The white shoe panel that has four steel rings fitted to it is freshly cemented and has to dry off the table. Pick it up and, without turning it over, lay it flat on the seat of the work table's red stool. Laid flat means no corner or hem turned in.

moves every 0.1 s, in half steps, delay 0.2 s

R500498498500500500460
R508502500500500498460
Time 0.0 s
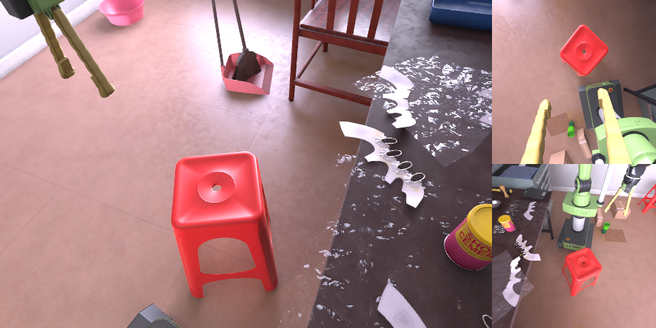C552 R422589370500600500583500444096e409482232

R523508502497500495460
R547516505493498487460
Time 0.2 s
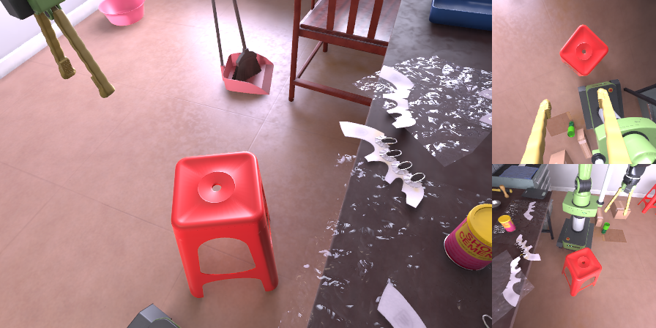C552 R424589370501600500583499444085e409482233

R569522505489498482467
R586528507488498478500
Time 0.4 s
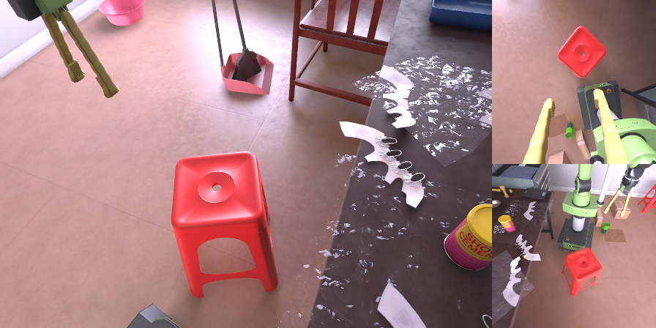C552 R428591370504600498583495445072e410482236

R597532509487496474500
R599534510485496473500
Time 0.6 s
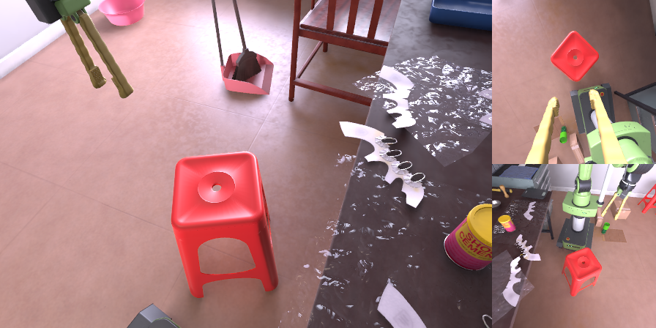C552 R437594371512599493583487446054e410482242

R601534510485496473500
R602534512485496473500
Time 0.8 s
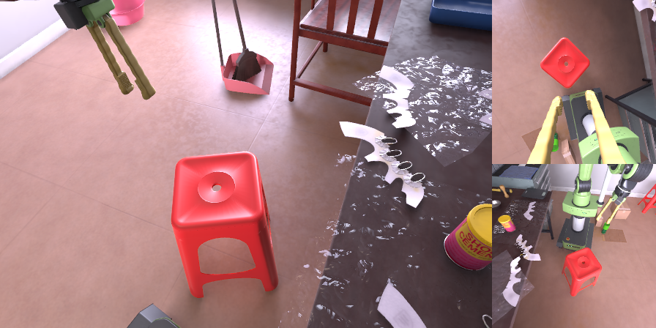C552 R448598372521597488582476448047e412483249

R601532510485496473500
R601532510486496470500
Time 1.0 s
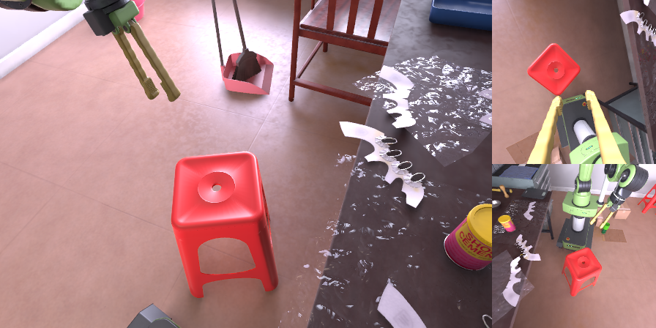C552 R459602374530594484580466451047e413484256

R599532510486496470500
R599532510485496473500
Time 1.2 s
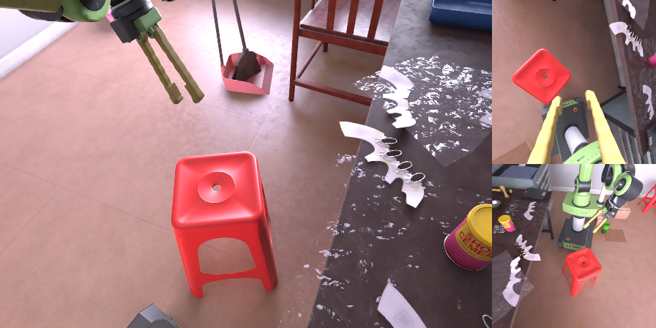C552 R470606375539590479577456454047e416486264

R602534512485496473500
R601532510484496471500
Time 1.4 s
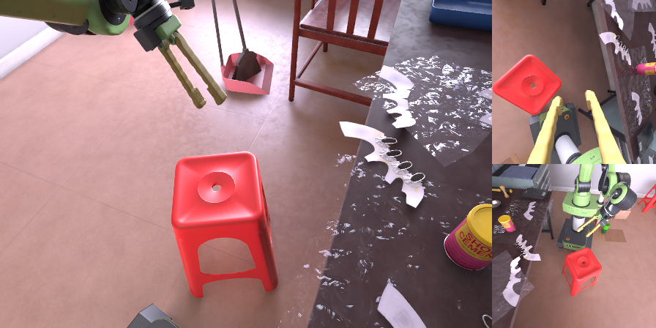C552 R481610377548584475573446458047e418488272

R600532512484496471500
R600532512487496472500
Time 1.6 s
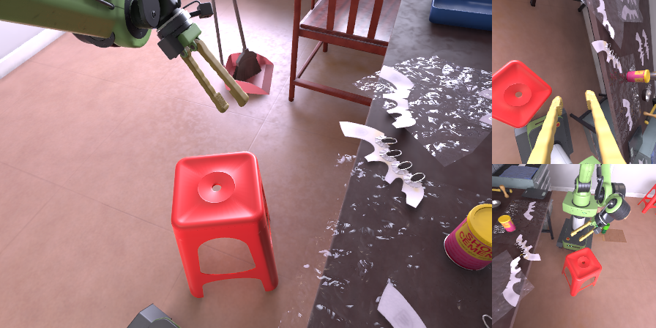C552 R492613378556577471568437462047e421491280

R599532510487496472500
R599530510485496473500
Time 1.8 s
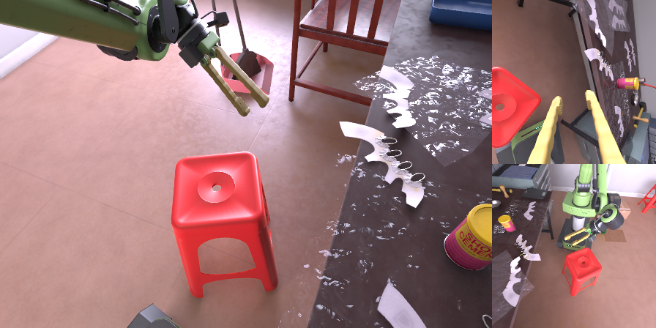C552 R506618379566568467560427468047e425495288

R600532512485496473500
R596530513487496474500
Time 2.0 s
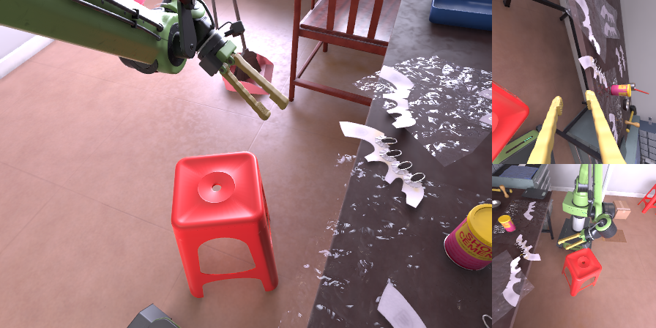C552 R514621380571562465555421472047e429500296

R587528511488496476500
R570520509491498482500
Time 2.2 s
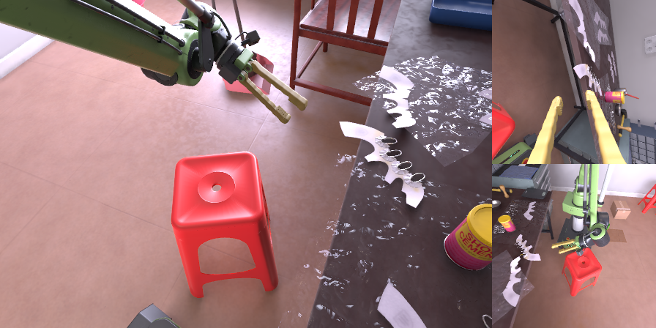C552 R524624382576553463547415476047e434505303

R549514506495498487500
R525506502496498491500
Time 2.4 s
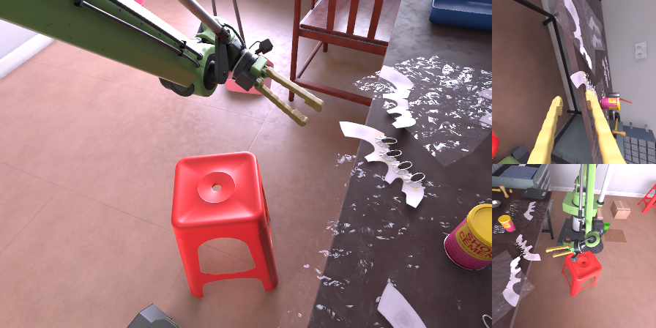C552 R533627383580546462541411480047e438510309

R510502500
R502498500
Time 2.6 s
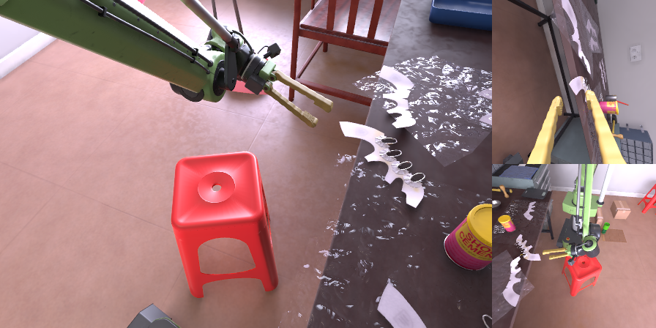C552 R536628383582543461538409482047e440512311

hold
hold
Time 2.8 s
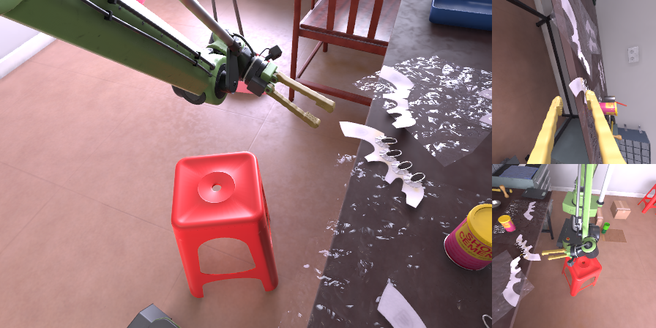C552 R536628383582542461538409482047e440513311

hold
hold
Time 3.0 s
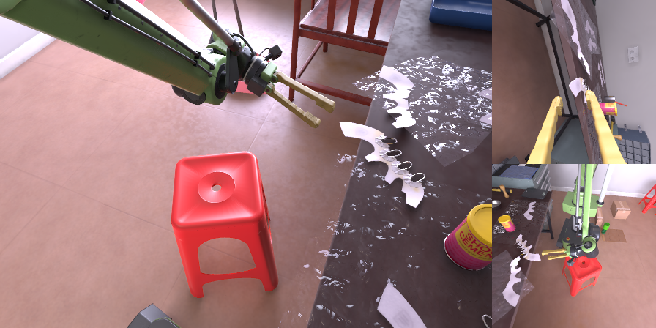C552 R536628383582542461538409482047e440513311

R498494499
hold
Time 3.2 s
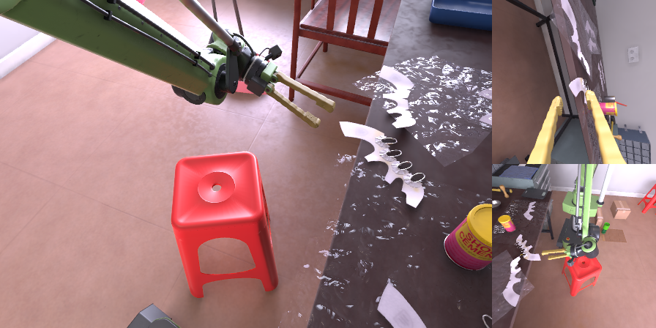C552 R536628383582542461538409482047e440513311

hold
hold
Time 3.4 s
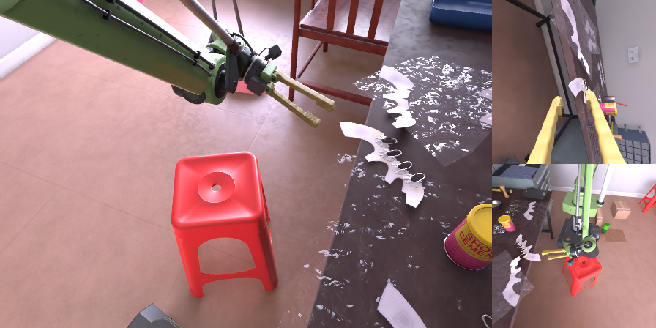C552 R536628383582542461538409482047e440512311

R511506493497500495492
R524514488495500487500
